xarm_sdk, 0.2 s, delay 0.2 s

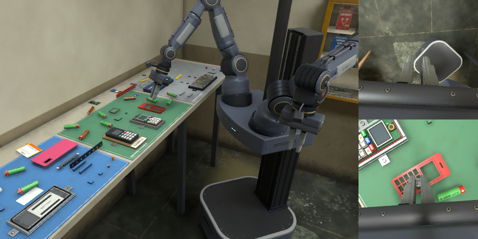R 479 -231 923, 40 13 -91, 33 -94 1, 8. L 200 473 1024, 0 0 -100, 58 -82 0, 15. Base. Camera 772 1070 1535, -27 -83 -49, -95 31 1
right.set_servo_cartesian([479.2, -230.7, 923.1, 179.5, -24.6, 19.4])
right.set_gripper_position(62)
left.set_servo_cartesian([199.7, 472.6, 1024.0, 179.8, -0.1, 35.1])
left.set_gripper_position(117)
base.move(0.0, 0.0, 0.0)

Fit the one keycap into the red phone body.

right.set_servo_cartesian([523.5, -120.7, 920.5, 179.9, -24.6, 38.8])
right.set_gripper_position(45)
left.set_servo_cartesian([200.0, 472.8, 1023.9, 179.7, -0.1, 35.1])
base.move(0.0, -0.1, 0.0)
